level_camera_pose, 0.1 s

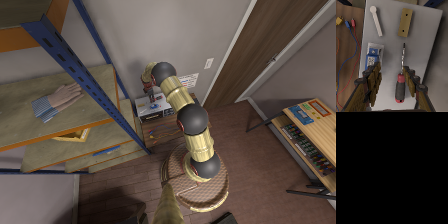R -164 910 648, 1 100 0, -51 0 86, 49. Base. Camera 1002, 0 88 48, 100 0 0
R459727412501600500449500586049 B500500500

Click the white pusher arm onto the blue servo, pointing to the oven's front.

R449727401500600500442500581034
